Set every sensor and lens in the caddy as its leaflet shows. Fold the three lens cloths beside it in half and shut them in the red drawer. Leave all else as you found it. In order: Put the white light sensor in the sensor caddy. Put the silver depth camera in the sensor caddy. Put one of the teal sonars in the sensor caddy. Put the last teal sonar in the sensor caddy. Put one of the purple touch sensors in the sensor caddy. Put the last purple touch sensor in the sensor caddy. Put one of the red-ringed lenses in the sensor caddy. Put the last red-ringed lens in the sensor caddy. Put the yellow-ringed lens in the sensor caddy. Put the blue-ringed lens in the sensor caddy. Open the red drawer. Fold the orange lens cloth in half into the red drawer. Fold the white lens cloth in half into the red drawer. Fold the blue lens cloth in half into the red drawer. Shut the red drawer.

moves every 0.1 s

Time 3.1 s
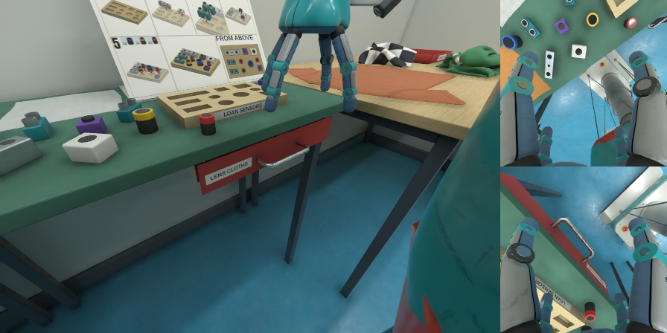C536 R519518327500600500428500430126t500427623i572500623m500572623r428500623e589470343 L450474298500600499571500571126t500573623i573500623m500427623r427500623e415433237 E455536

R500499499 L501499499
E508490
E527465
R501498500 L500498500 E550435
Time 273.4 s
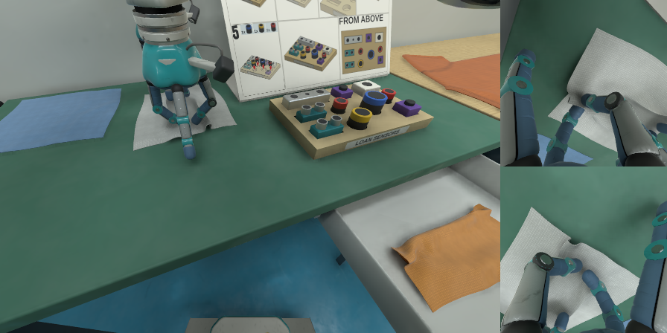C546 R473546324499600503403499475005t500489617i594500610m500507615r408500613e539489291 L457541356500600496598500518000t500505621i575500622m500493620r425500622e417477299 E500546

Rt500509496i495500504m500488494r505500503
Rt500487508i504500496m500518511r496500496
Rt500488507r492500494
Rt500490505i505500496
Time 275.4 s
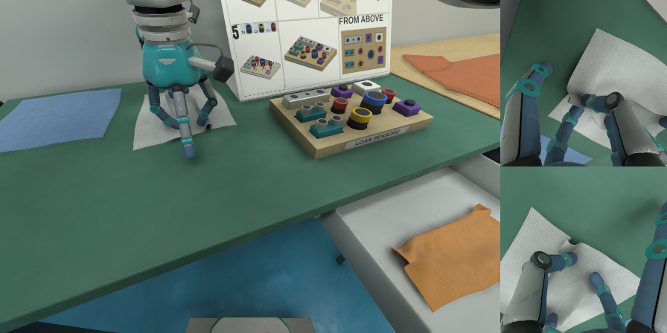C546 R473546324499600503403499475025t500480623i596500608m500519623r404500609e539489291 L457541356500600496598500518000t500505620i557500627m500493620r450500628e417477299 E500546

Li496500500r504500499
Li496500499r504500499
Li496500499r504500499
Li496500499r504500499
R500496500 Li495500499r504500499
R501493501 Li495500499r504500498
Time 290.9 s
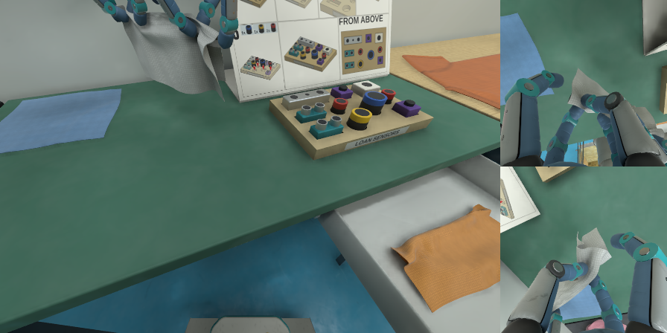C546 R484510321495600503427499432000t500498620i550500623m500510621r402500607e555472300 L454510339505600498566499576000t500505620i540500623m500494620r465500623e396461294 E500546

R508496500500486500500e509496502 L499496486499487500500
R508496501500486500500 L500496486499487500500
R508496501500487500500 L501496486500486500500
R508496500500487500500 L501497485500486500500
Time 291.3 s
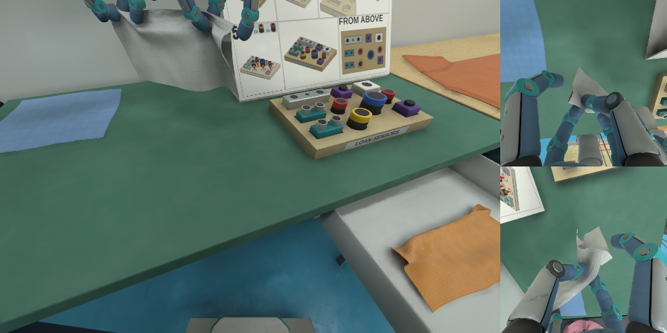C546 R488509321495600502444499417000t500498620i550500623m500510621r402500607e559471301 L454509332505600499546499589000t500505620i540500623m500494620r465500623e393461292 E500546

R507496501500486500500 L501497485500487500500
R506497501500486500500 L502496486500487500500
R506498502500487500500 L503497486500486500500
R506498502501487499500 L503497485500486500500
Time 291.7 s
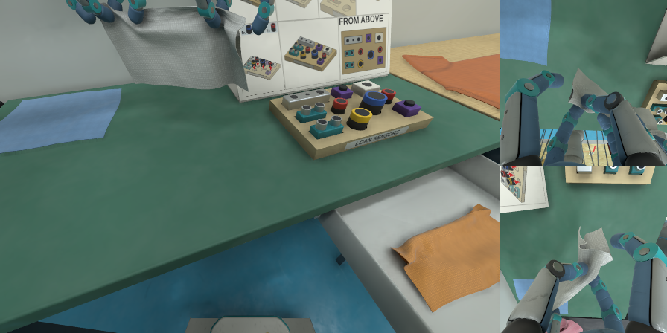C546 R490508322494600501461498408000t500498620i550500623m500510621r402500607e561471301 L455508327505600500530499595000t500505620i540500623m500494620r465500623e390460291 E500546

R506497502501486499500 L504498485500487500500
R505497502500486500500 L504498486500487500500
R505498503500487500500 L505498487500486500500
R505499503500487500500 L506498487500486500500
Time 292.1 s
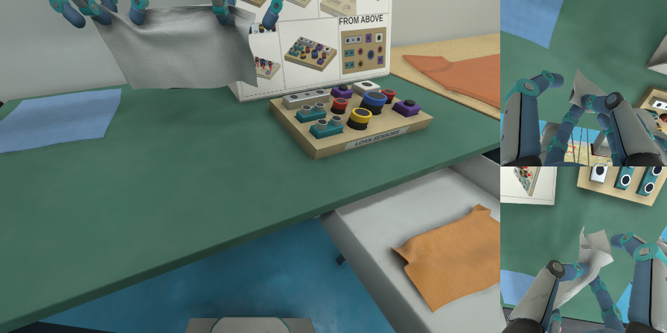C546 R493508324495600500483499401000t500498620i550500623m500510621r402500607e563470302 L457508321505600501507499600000t500505620i540500623m500494620r465500623e389459290 E500546

R505499503500487500500 L506499486500486499500
R505499504500486500500 L507499486499487499500
R504499504500486500500 L508499487499487500500
R504498503501487500500 L508498488500486500500
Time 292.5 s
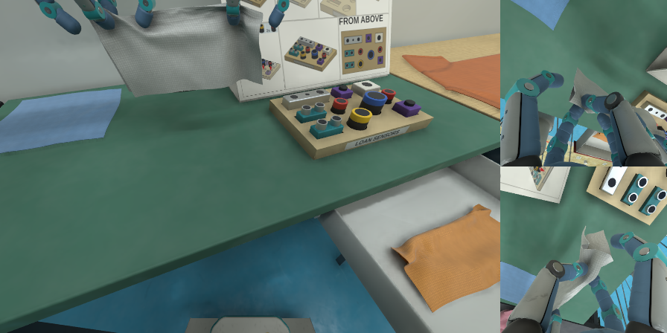C546 R495508325495600499501499400000t500498620i550500623m500510621r402500607e564470302 L460508316505600501489499599000t500505620i540500623m500494620r465500623e390459290 E500546

R504498503501487500500 L509499488500486500500
R504498503500487500500 L509499488500487500500
R503499504500488500500 L509499489500488500500
R502499503500490500500 L508498491500490500500
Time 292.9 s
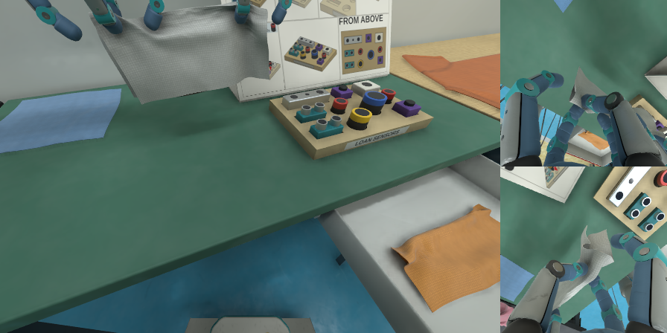C546 R496508327495600498522499402000t500498620i550500623m500510621r402500607e565469302 L464508311505600503468499595000t500505620i540500623m500494620r465500623e392459291 E500546

R502498501500493500500 L506498494500493500500
R501498500500495500500 L503499496500495500500
L502499497
hold
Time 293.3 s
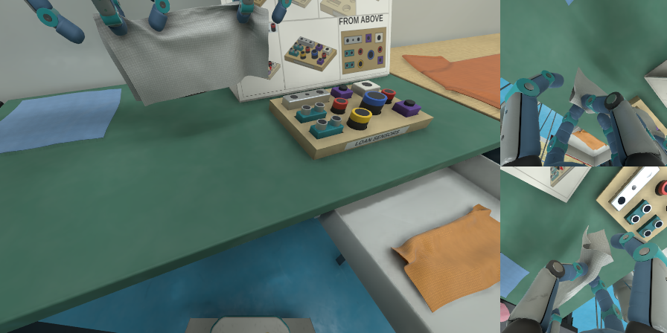C546 R497508328495600497528499404000t500498620i550500623m500510621r402500607e565469302 L466508310505600503462499593000t500505620i540500623m500494620r465500623e393459292 E500546

hold
hold
hold
hold
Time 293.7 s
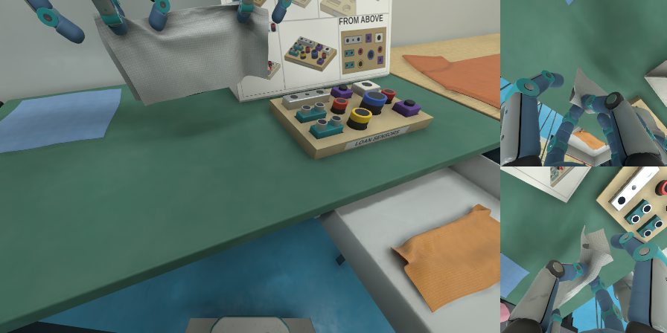C546 R497508328495600497528499404000t500498620i550500623m500510621r402500607e565469302 L466508310504600503462499593000t500505620i540500623m500494620r465500623e393459292 E500546

B499500494
B498500482
R501498499 B496500467
R502498499 B494499454
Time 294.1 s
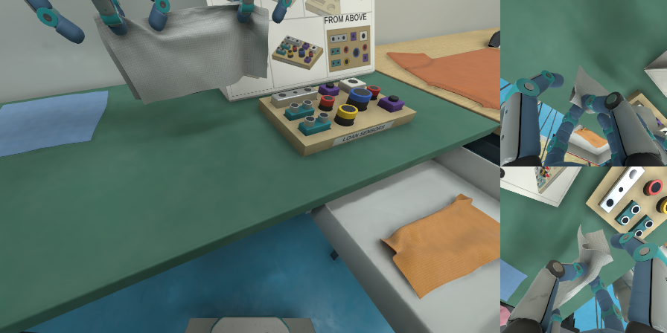C546 R497508328495600497528499404000t500498620i550500623m500510621r402500607e564469303 L466508310505600503462499593000t500505620i540500623m500494620r465500623e392459291 E500546

R502499499 B493498443
L501499500 B492496434
B491494428
B491492422
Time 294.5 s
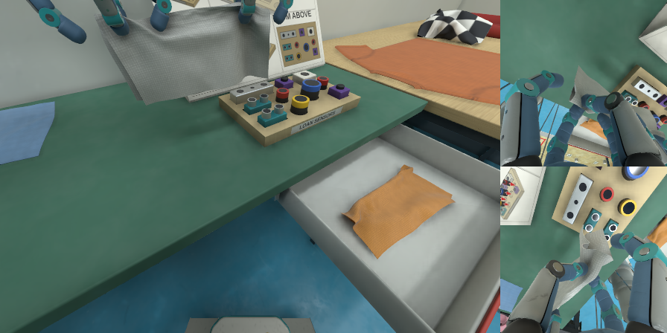C546 R497508328495600498528499404000t500498620i550500623m500510621r402500607e565469302 L466508310505600503462499593000t500505620i540500623m500494620r465500623e393459292 E500546

R501498500 B491490419
B492487418
B493485421
B494483431
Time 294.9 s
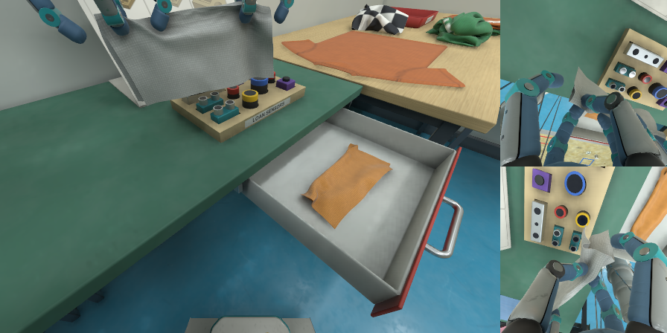C546 R497508328495600498528499404000t500498620i550500623m500510621r402500607e564469304 L466508310504600503462499593000t500505620i540500623m500494620r465500623e392459290 E500546

B495481443
B497478457
R500499500 B499477474
R499499500
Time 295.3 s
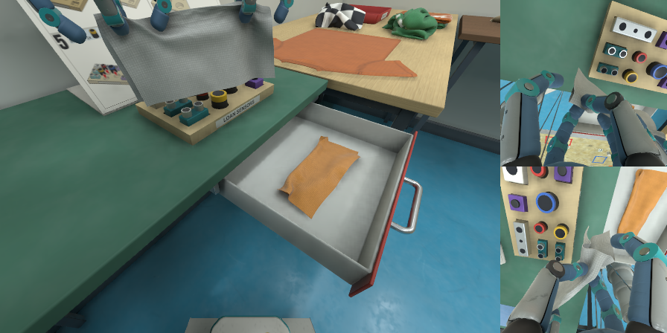C546 R497508328495600497528499404000t500498620i550500623m500510621r402500607e565469302 L466508310504600503462499593000t500505620i540500623m500494620r465500623e393459292 E500546

hold
hold
L500498498
hold
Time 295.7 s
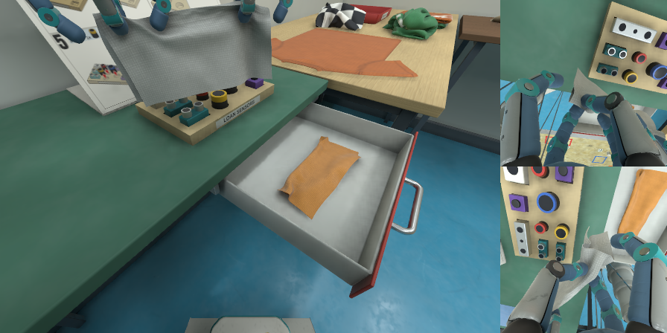C546 R497508328495600497528499404000t500498620i550500623m500510621r402500607e565469301 L466508310504600503462499593000t500505620i540500623m500494620r465500623e393459292 E500546

L499499499
hold
hold
hold
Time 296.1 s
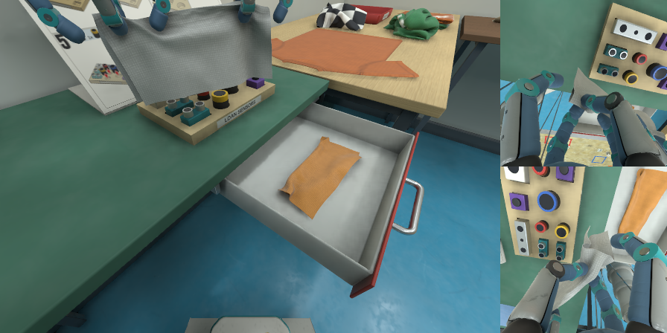C546 R497508328495600498528499404000t500498620i550500623m500510621r402500607e565469302 L466508310505600503462499593000t500505620i540500623m500494620r465500623e393459292 E500546

hold
B500500500
hold
hold
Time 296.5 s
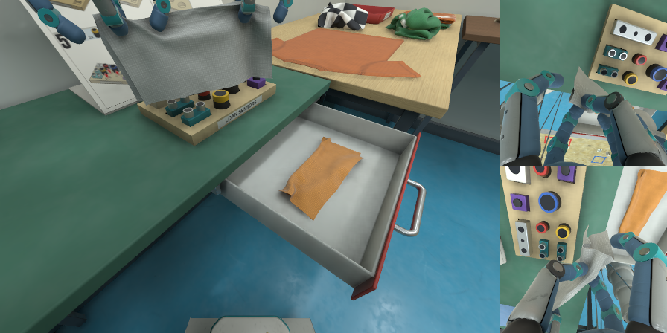C546 R497508328495600497528499404000t500498620i550500623m500510621r402500607e565469302 L466508310505600503462499593000t500505620i540500623m500494620r465500623e393459292 E500546

hold
R501498498 L501498499
hold
hold
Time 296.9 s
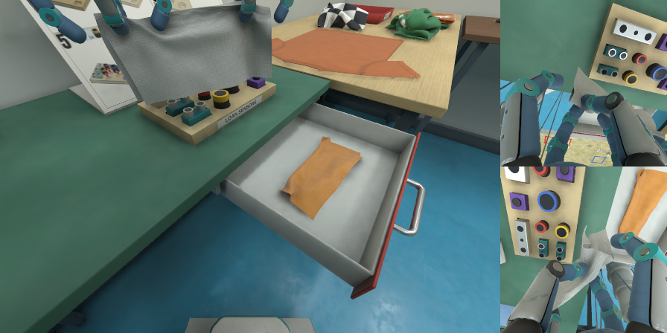C546 R497508328495600497528499404000t500498620i550500623m500510621r402500607e566469302 L466508310505600503462499593000t500505620i540500623m500494620r465500623e393459292 E500546

hold
hold
hold
hold
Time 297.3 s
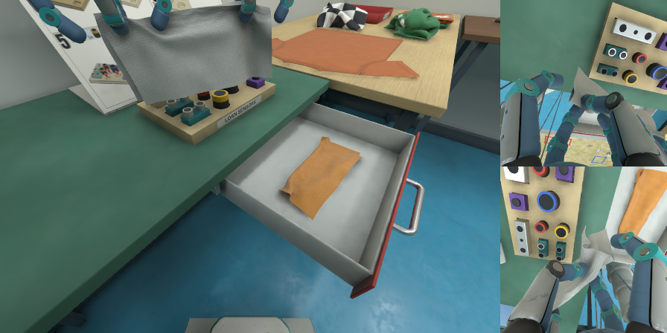C546 R497508328495600497528499404000t500498620i550500623m500510621r402500607e566469302 L466508310504600503462499593000t500505620i540500623m500494620r465500623e393459292 E500546

hold
R503499501500499500500 L503499499500499500500
R506500502500498500500 L507499498500498500500
R511500503500496500500 L514499498500496500500
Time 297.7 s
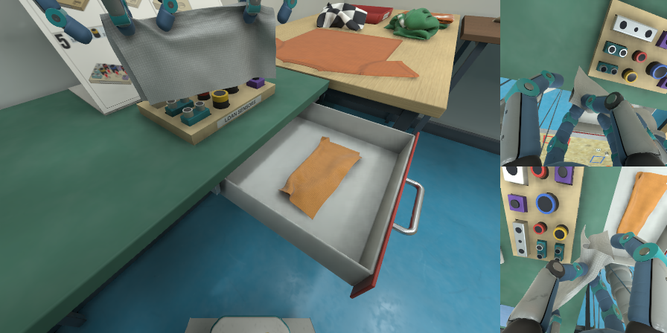C546 R499508328495600497530499405000t500498620i550500623m500510621r402500607e567469302 L468508309505600503460499592000t500505620i540500623m500494620r465500623e395459293 E500546

R516500504500495499500 L519499498499495500500
R521500505499494499500 L525500498499494499500
R523501505499493499500 L529501497499493499500
R525502505499492499500 L530502496499492499500
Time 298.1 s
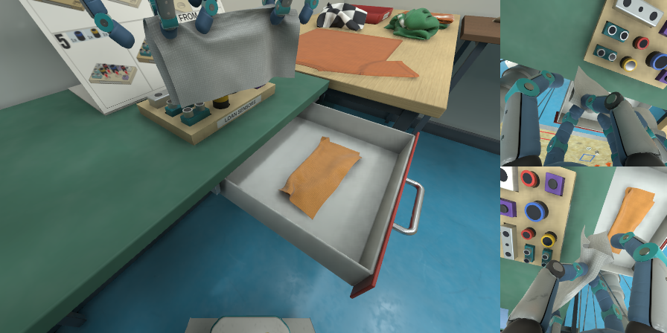C546 R507509331496600496538498407000t500498620i550500623m500510621r402500607e573470302 L478509309505600502453501588000t500505620i540500623m500494620r465500623e404460297 E500546

R525502504498493498500 L530502495499493499500
R524502502498494498500e519495498 L529502495498494499500
R524503500498494498500e520491498 L529503494498494498500
R525502499499494498500e520495497 L530503493499494498500
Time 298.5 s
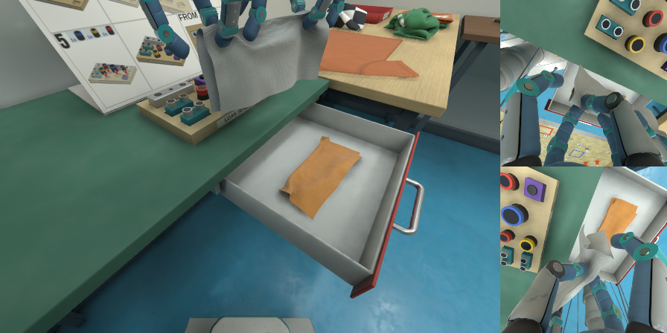C546 R519510332500600493548494412000t500498620i550500623m500510621r402500607e581468301 L493511307507600500443504582000t500505620i540500623m500494620r465500623e416461300 E500546

R525502498499495498500e520500496 L529503492499495498500
R525504495498496498500 L528504491498496498500
R525505494497496498500 L528504490498496498500
R525504494498496498500 L528504490498496498500
